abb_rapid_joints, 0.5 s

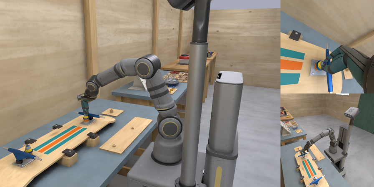R joints -20 15 -26 104 -19 32 44, 542 -58 110, 0 2 -100, 84 -54 -1, 3, tips 12 28 104, 13 50 106, 5 37 54. Torso joints 444. Base. Camera -159 841 559, 37 -88 -29, -92 -39 1
MoveAbsJ [-20.2,14.9,-25.5,103.5,-19.2,31.9,44.0], vmax, fine, tool0;
g_MoveTo 2.7;
Set_thumb [12.2,28.3,103.6];
Set_index [13.0,50.2,105.9];
Set_middle [5.2,37.1,54.3];
Set_torso [443.9];
Set_base [0.0,0.0,0.0];

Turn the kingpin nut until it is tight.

MoveAbsJ [-29.0,41.5,-37.8,70.3,-13.0,80.2,100.7], vmax, fine, tool0;
g_MoveTo 0.5;
Set_thumb [14.6,38.5,100.3];
Set_index [15.0,36.2,101.1];
Set_middle [5.2,37.0,54.1];
Set_base [-0.1,0.0,0.0];
